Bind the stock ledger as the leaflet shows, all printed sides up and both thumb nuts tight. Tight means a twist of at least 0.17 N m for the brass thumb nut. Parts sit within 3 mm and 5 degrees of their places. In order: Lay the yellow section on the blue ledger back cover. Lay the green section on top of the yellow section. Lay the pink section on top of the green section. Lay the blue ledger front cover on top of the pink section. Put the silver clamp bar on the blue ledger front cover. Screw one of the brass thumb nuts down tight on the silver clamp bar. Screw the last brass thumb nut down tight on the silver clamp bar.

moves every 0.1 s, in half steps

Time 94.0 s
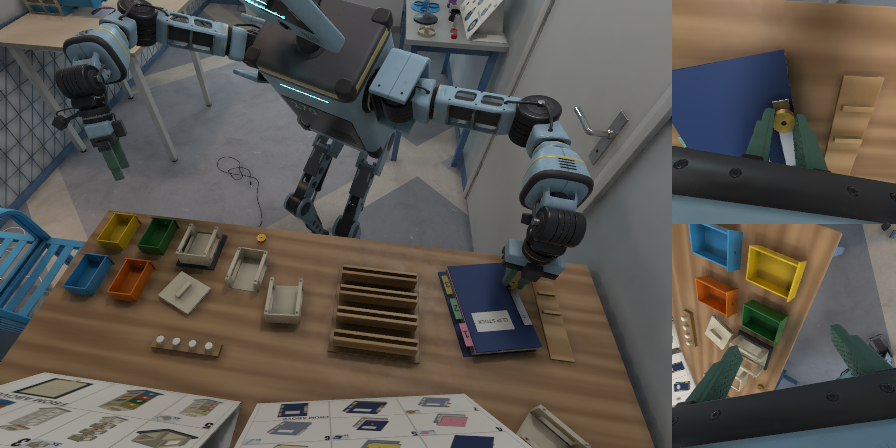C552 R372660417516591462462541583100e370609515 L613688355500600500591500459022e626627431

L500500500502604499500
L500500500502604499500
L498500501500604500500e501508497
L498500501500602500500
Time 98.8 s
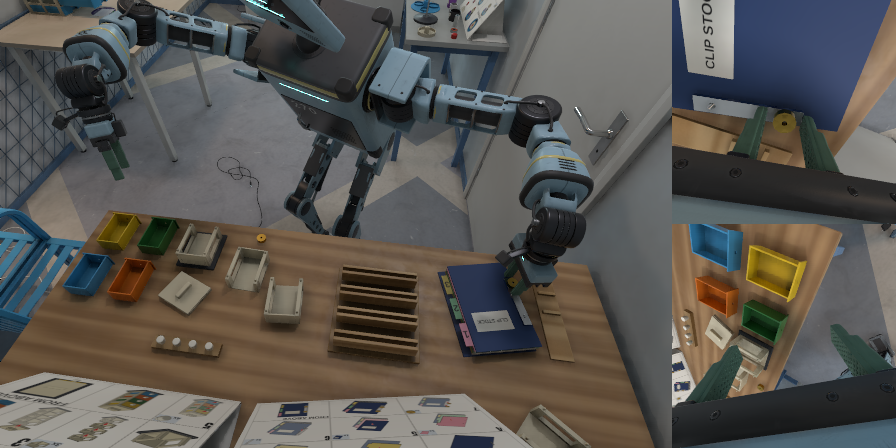C552 R372660417516591462462541583100e370608515 L612688355500600500488500599038e626627431

L500500500500398500500
L500500500500404500500e501502502
L500500500500440500500
L500500500500478500500
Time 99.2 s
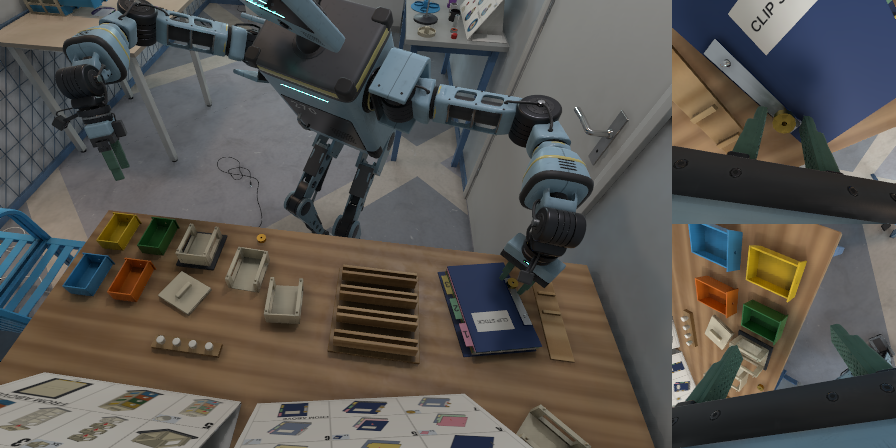C552 R372660417516591462462541583100e370609515 L613688355500600500437500578038e626627431

hold
L500500500500500500462
hold
hold
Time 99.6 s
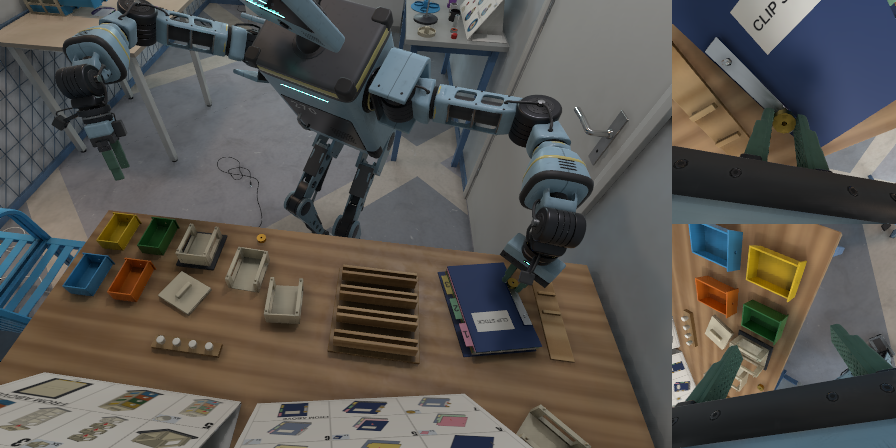C552 R372660417516591462462541583100e370608515 L613688355500600500436500577023e626627431

hold
L500500500500508500500
L500500500500544500500
L500500500500584500500
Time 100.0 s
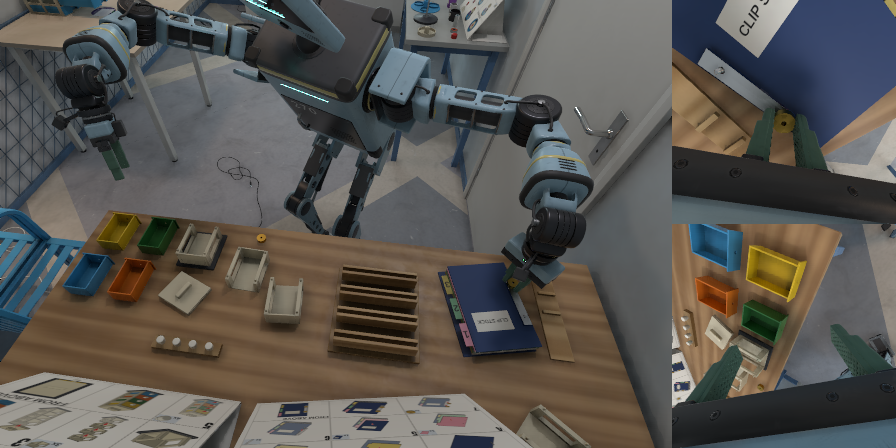C552 R372660417516591462462541583100e370608515 L612688355500600500456500590022e626627431

L500500500500600500500
L500500500500602500500e501504504
L500500500500604500500
L500500500500604500500
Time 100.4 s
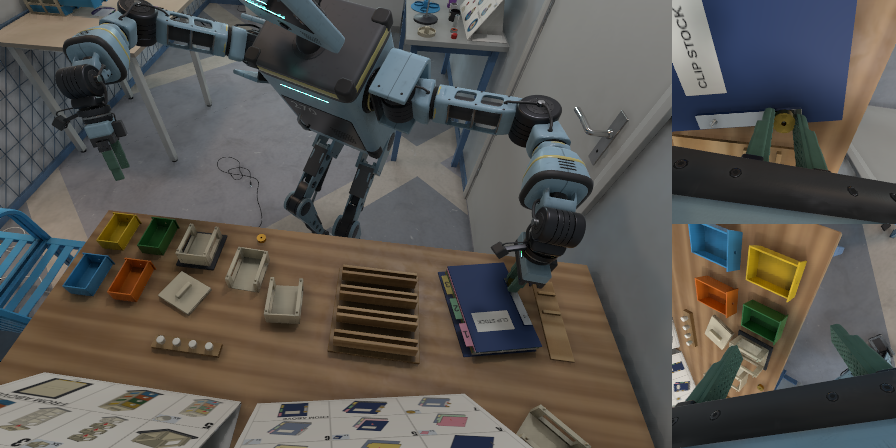C552 R372660417516591462462541583100e370609515 L612688355500600500532500595022e626627431

L500500500500604500500
L500500500500604500500e502508499
L500500500500604500500
L500500500500604500500
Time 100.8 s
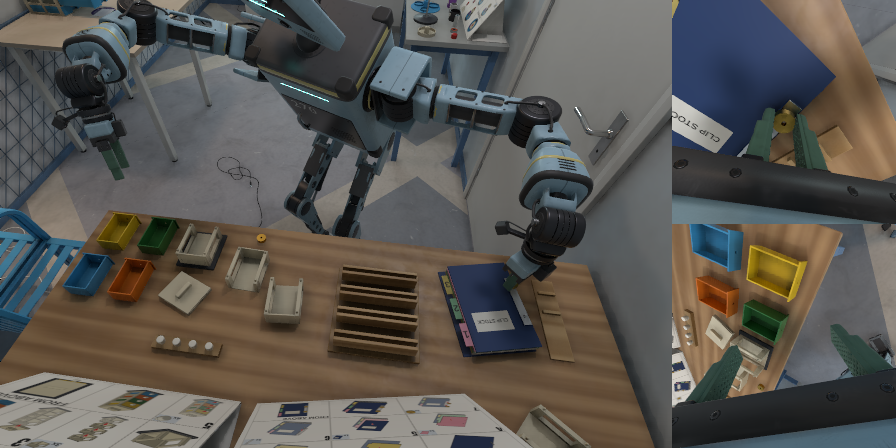C552 R372660417516591462462541583100e370608515 L613688355500600500590500545022e626628431

L500500500500604500500
L500500500502602499500
L499500498502602499500
L499500498500604500500e499506498
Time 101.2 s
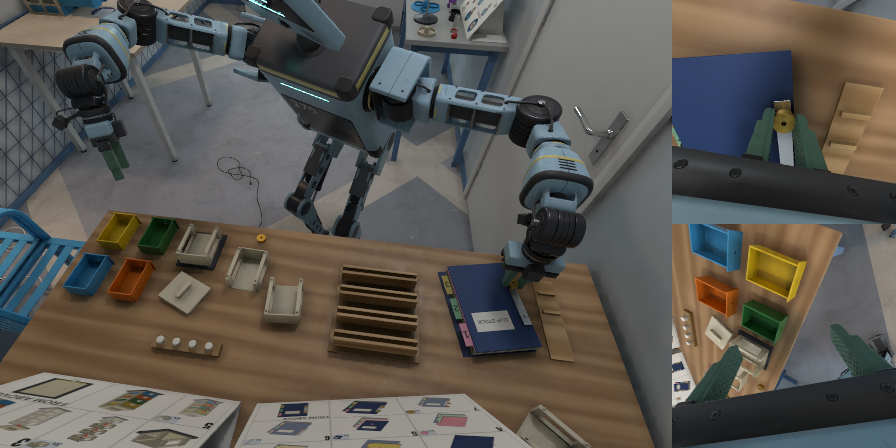C552 R372660417516591462462541583100e370608515 L613688355500600500595500469022e626627431

L499500498500604500500
L498500501500604500500
L498500501500604500500
L498500501500604500500
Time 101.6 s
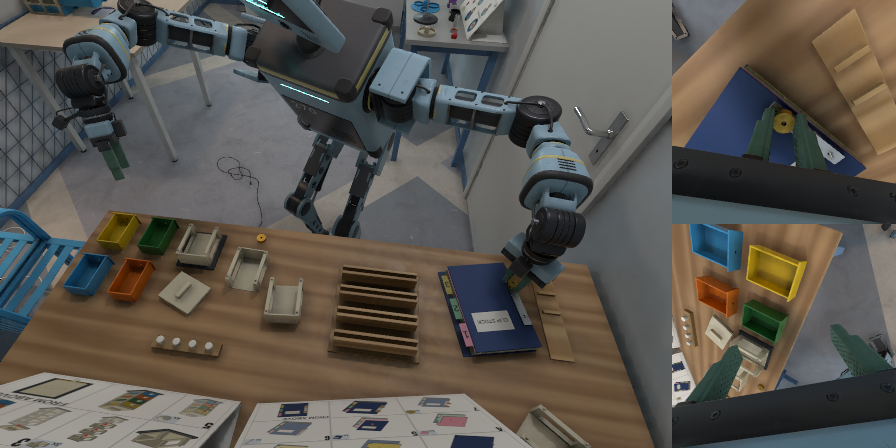C552 R372660417516591462462541583100e370608515 L613688355500600500545500411022e626627431

L498500501500604500500e502508499
L498500501500604500500
L497500499500604500500
L498500501502604499500
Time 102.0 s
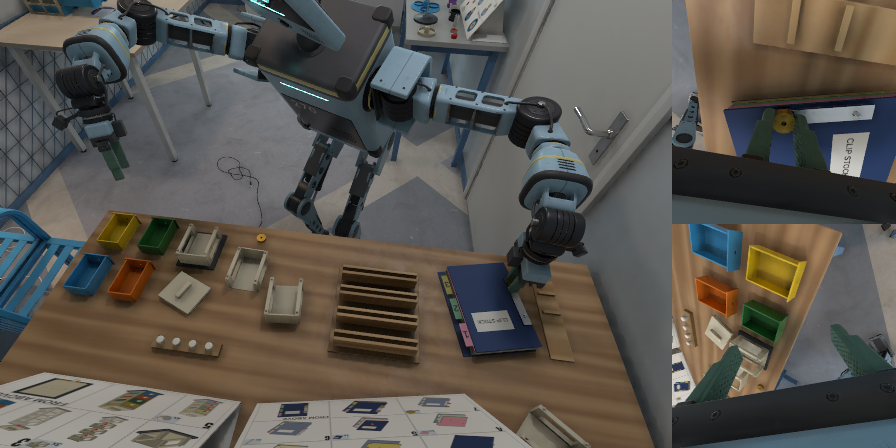C552 R372660417516591462462541583100e370608515 L613688355500600499468500405022e626628431

L498500501502602499500
L498500501502602499500
L500500500502604499500e499506498
L500500500502604499500
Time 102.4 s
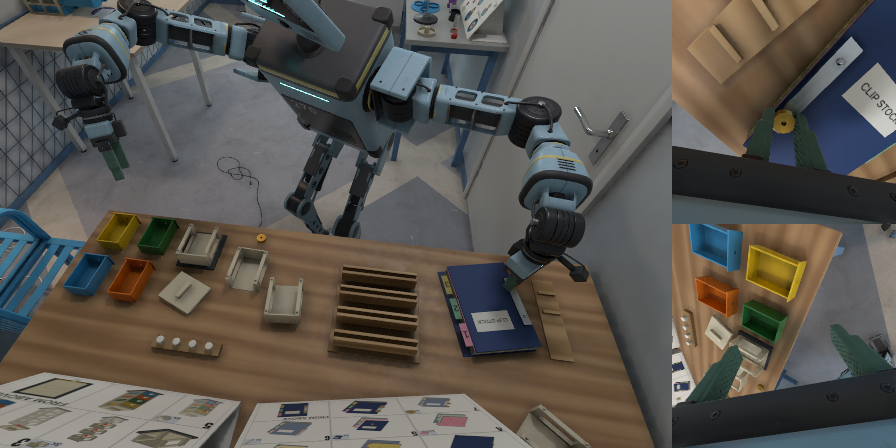C552 R372660417516591462462541583100e370608515 L613688355500600499411500455022e626628431

L500500500502604499500
L500500500502596499500
L500500500502560499500
hold
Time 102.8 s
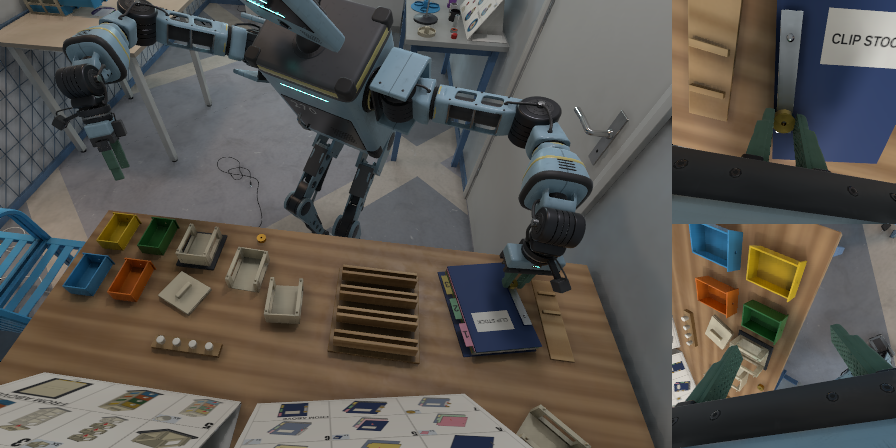C552 R372660417516591462462541583100e370608515 L612688355500600500400500510022e626628431

hold
L500500500500500500500
hold
L500500500500500500516
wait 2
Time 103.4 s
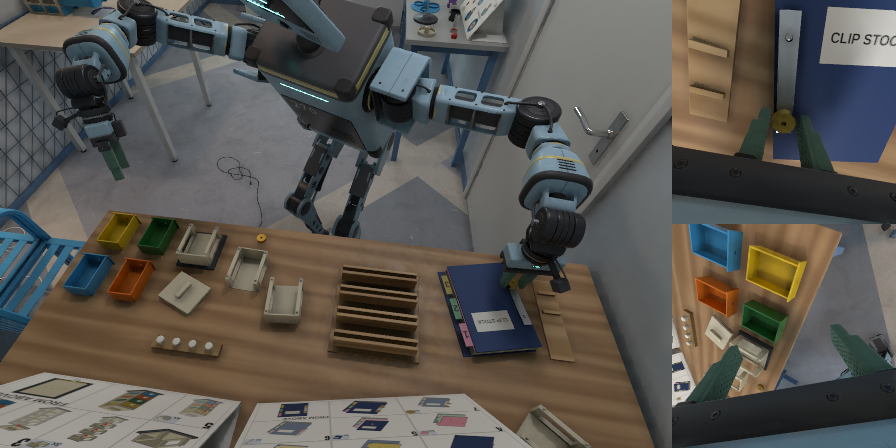C552 R372660417516591462462541583100e370608515 L612688355500600500400500510037e626628431

hold
L500500500500494500500
L500500500500456500500
L500500500500416500500e501504502
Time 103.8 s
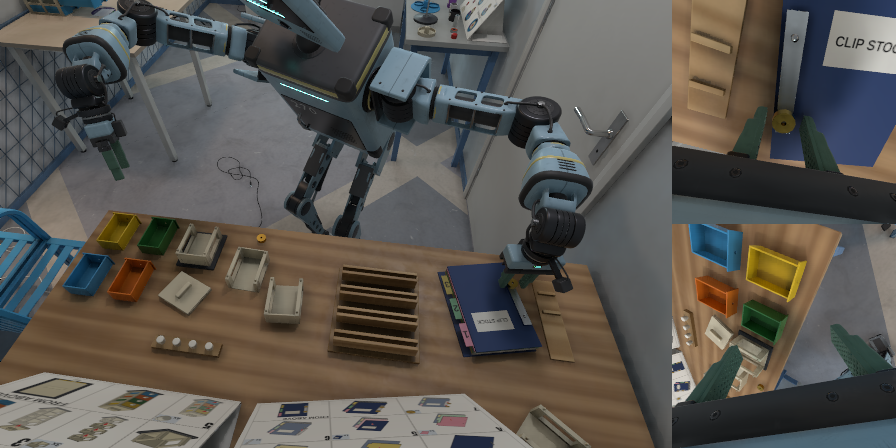C552 R372660417516591462462541583100e370608515 L612688355500600500400500496038e626628431

L500500500500400500500
L500500500500398500500
L501500502500396500500
L500500500500396500500e500500500
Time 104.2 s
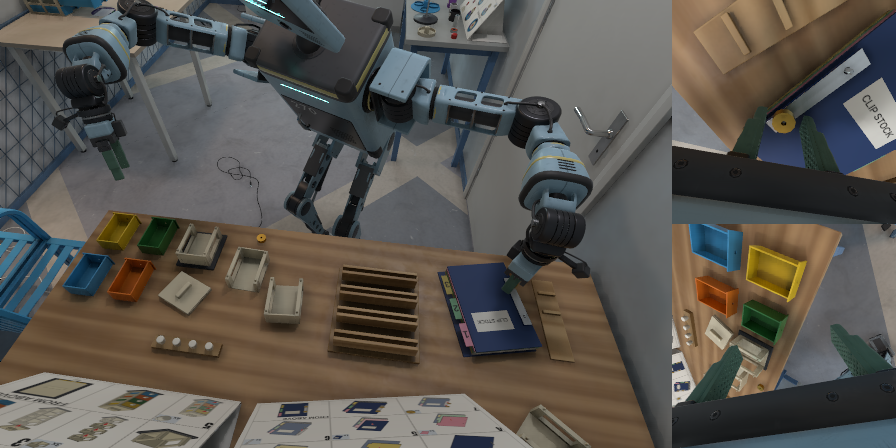C552 R372660417516591462462541583100e370609515 L613688355500600500431500427038e626628431

L500500500500398500500
L500500500500398500500
L500500500500396500500e501500502
L500500500499396498500
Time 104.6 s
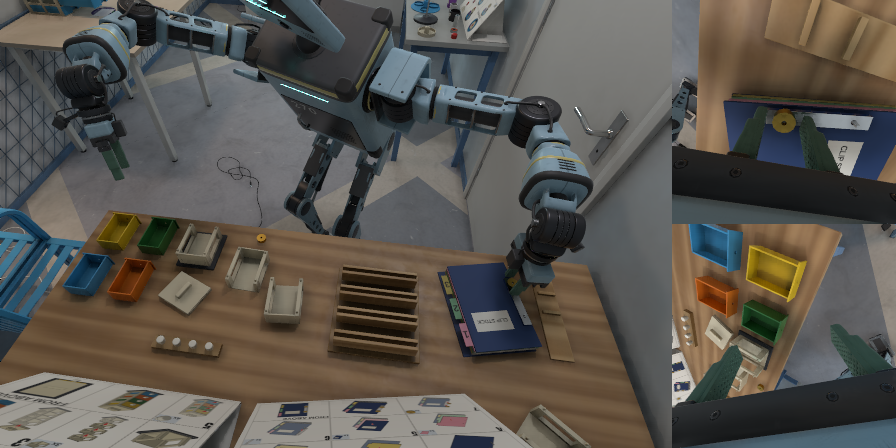C552 R372660417516591462462541583100e370608515 L612688355500600500503500400038e626628431

L500500500499396498500
L500500500500396500500e500502500
L500500500498396501500
L500500500498398501500
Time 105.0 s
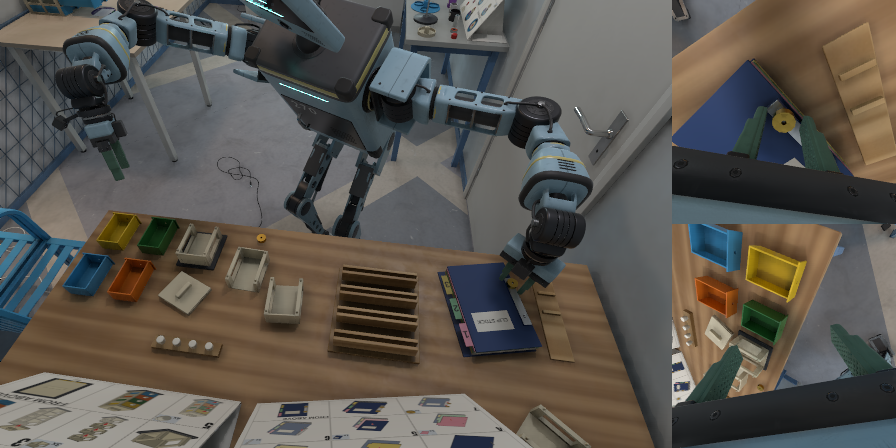C552 R372660417516591462462541583100e370609515 L612688355500600500573500431038e626628431

L500500500500398500500
L500500500500396500500e500502500
L500500500500396500500
L500500500500398500500
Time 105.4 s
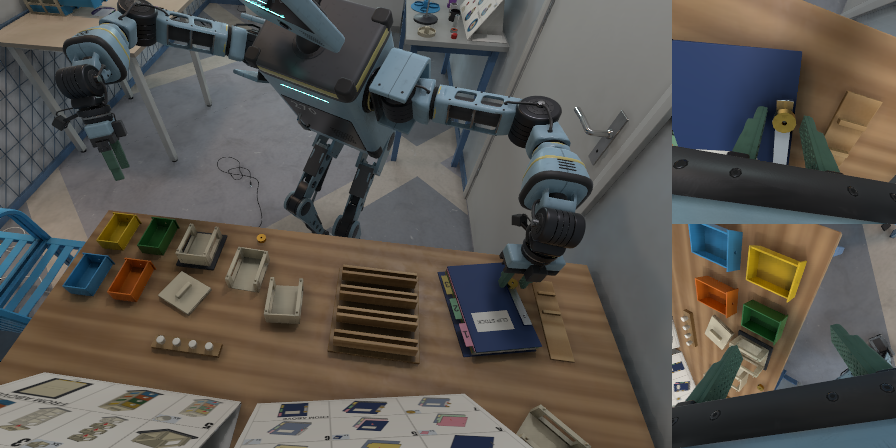C552 R372660417516591462462541583100e370609515 L612688355500600500600500503038e626628431

L500500500500398500500
L500500500500396500500e501502502
L500500500500396500500
L500500500500396500500
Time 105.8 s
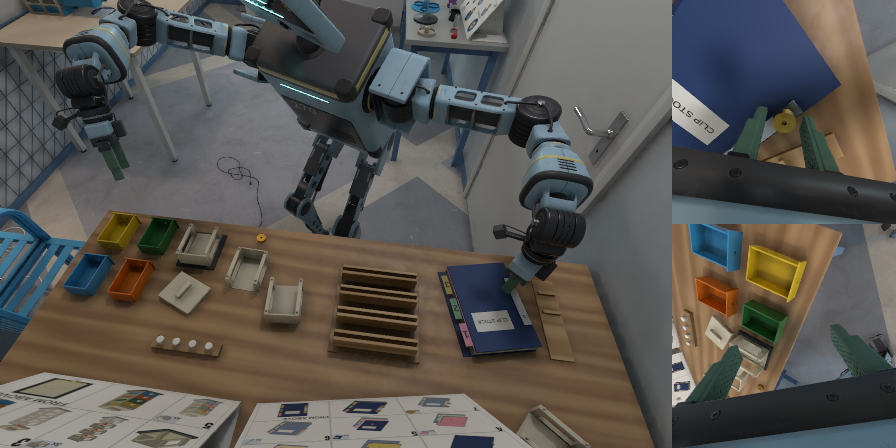C552 R372660417516591462462541583100e370609515 L612688355500600500569500572038e626627431

L500500500500396500500
L500500500500404500500e501502502
L500500500500440500500
hold
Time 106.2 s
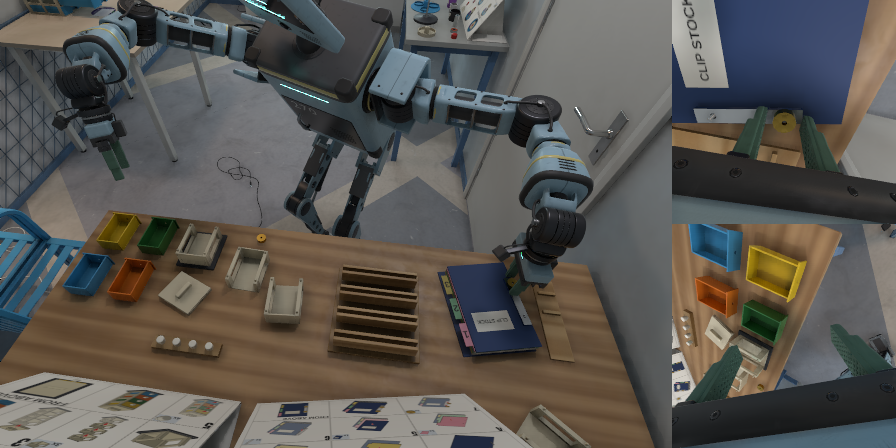C552 R372660417516591462462541583100e370609515 L613688355500600500511500599038e626627431

hold
L500500500500500500462
hold
hold
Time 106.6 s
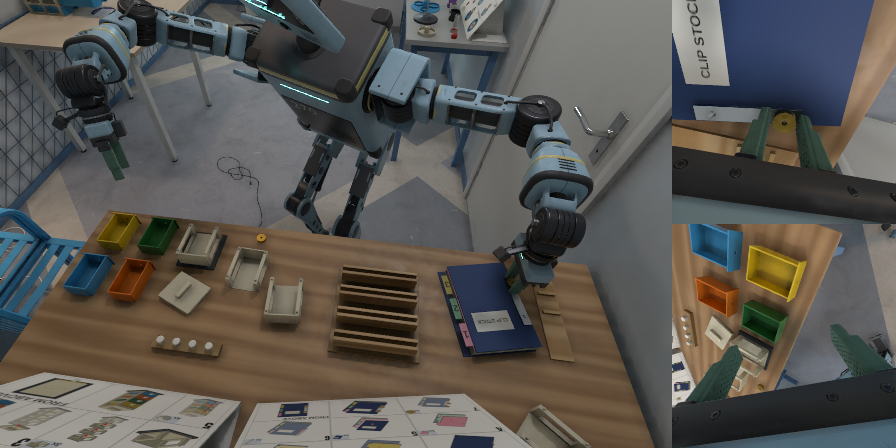C552 R372660417516591462462541583100e370609515 L612688355500600500510500600023e626627431

hold
L500500500500508500500
L500500500500544500500
L500500500500582500500
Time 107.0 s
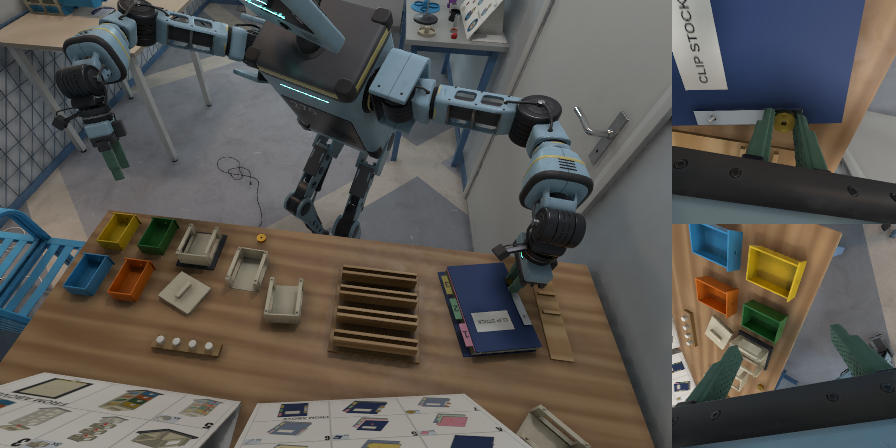C552 R372660417516591462462541583100e370609515 L612688355500600500524500597022e626627431

L500500500500598500500
L500500500500602500500e502508499
L500500500500602500500
L500500500500602500500
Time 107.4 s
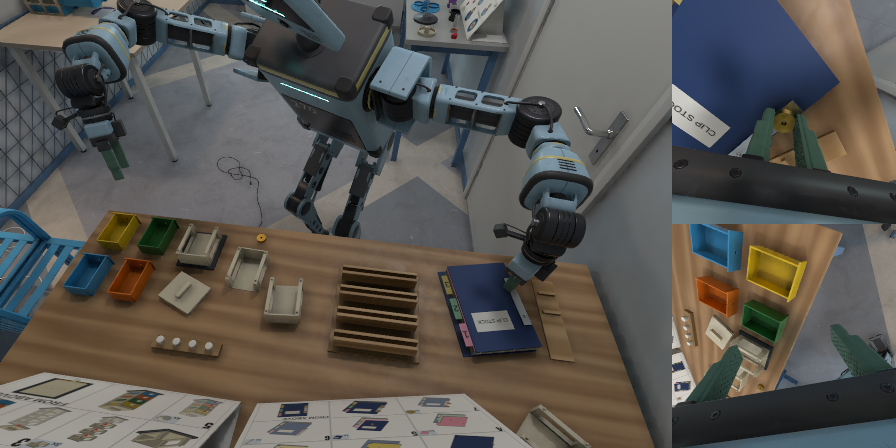C552 R372660417516591462462541583100e370608515 L613688355500600500584500554022e626628431

L500502500500604500500
L500502500500604500500
L500502500500602500500
L500502500500602500500e500506500
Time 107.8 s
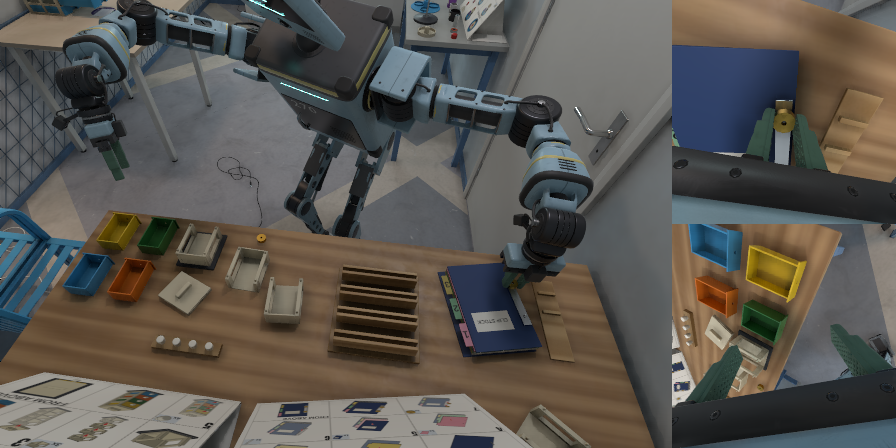C552 R372660417516591462462541583100e370608515 L613689355500600500598500480022e626627431

L500502500500602500500
L500502500500602500500
L500502500500604500500
L500502500500604500500
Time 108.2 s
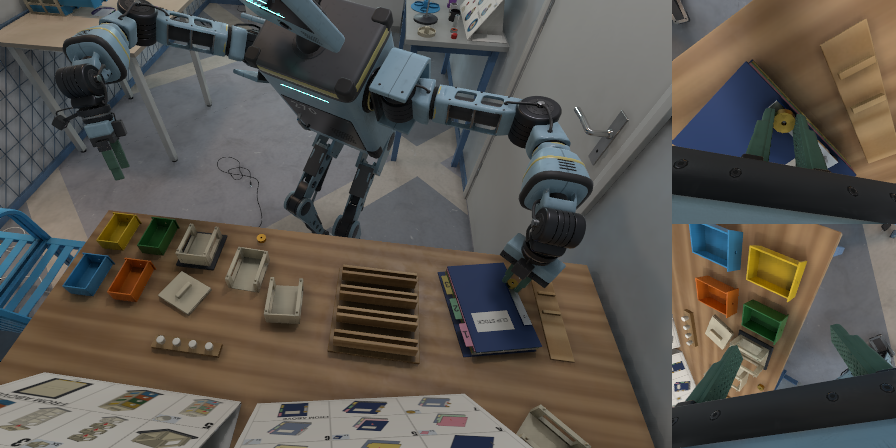C552 R372660417516591462462541583100e370608515 L613689355500600500555500417022e626628431

L500502500500602500500
L500502500500602500500e501504502
L500502500500604500500
L500502500500604500500
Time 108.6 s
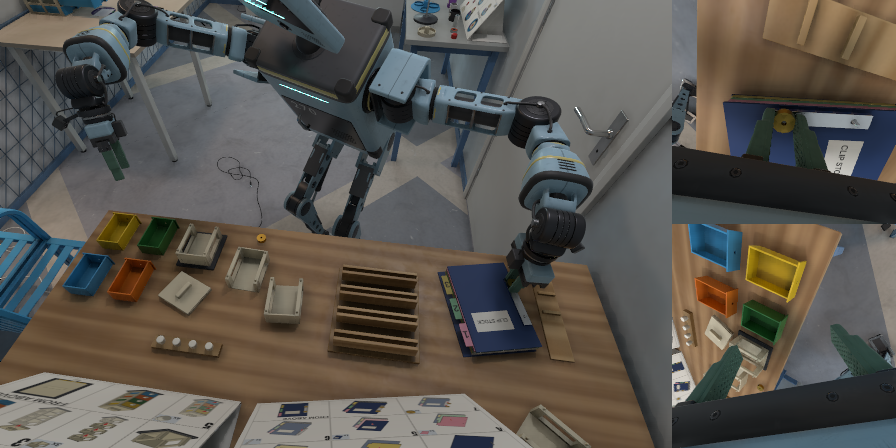C552 R372660417516591462462541583100e370609515 L613689355500600500481500402022e626628431

L500502500500604500500
L500504500500596500500e501508497
L500504500500560500500
L500502500500524500500
